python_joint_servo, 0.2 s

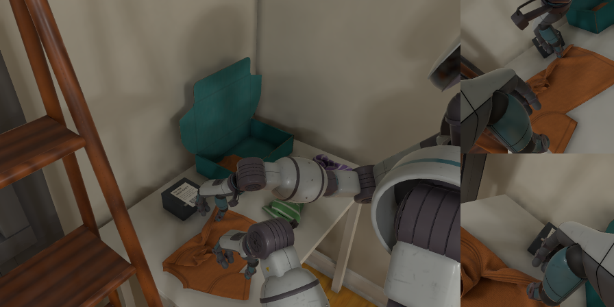R joints 55 11 -53 102 4 -82 45, 695 123 71, 10 2 -100, 98 19 10, 32, tips 21 32 153, 30 84 155, 6 84 155. L joints 10 25 -1 143 16 -92 22, 467 249 105, 0 -1 -100, -100 -2 0, 50, tips 21 -23 153, 30 -93 155, 6 -93 155. Torso joints 496. Base. Camera 7 776 999, 55 -60 -58, -74 -67 -1
right.servo_j([0.955, 0.196, -0.918, 1.784, 0.078, -1.438, 0.785])
right.gripper.move(0.032)
right.move_thumb(0.021, 0.032, 0.153)
right.move_index(0.030, 0.084, 0.155)
right.move_middle(0.006, 0.084, 0.155)
left.servo_j([0.168, 0.442, -0.017, 2.497, 0.272, -1.601, 0.379])
left.gripper.move(0.050)
left.move_thumb(0.021, -0.023, 0.153)
left.move_index(0.030, -0.093, 0.155)
left.move_middle(0.006, -0.093, 0.155)
torso.move(0.496)
base.move(0.000, 0.000, 0.000)

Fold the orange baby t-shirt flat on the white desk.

right.servo_j([0.946, 0.186, -0.928, 1.752, 0.065, -1.395, 0.785])
right.gripper.move(0.036)
right.move_thumb(0.021, 0.029, 0.153)
right.move_index(0.030, 0.086, 0.155)
right.move_middle(0.006, 0.087, 0.155)
left.move_middle(0.006, -0.093, 0.154)
